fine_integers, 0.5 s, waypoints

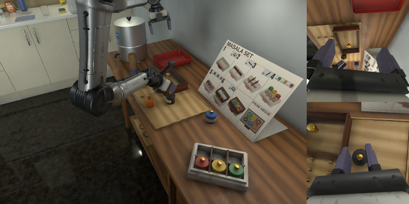R 252 7 104, 66 38 -65, 50 -87 0, 34. L 277 355 269, 12 -12 -99, 99 3 12, 94. Base. Camera 61 -848 689, 9 79 -61, 98 -16 -6
25227,746,10448,-25812,-6869,-11977,3374,27671,35533,26883,20756,21293,6,9400,0,0,0

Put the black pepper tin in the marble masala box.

25582,926,7800,-25819,-6865,-11979,3374,27682,35549,26900,20756,21292,7,9400,5,3,-1
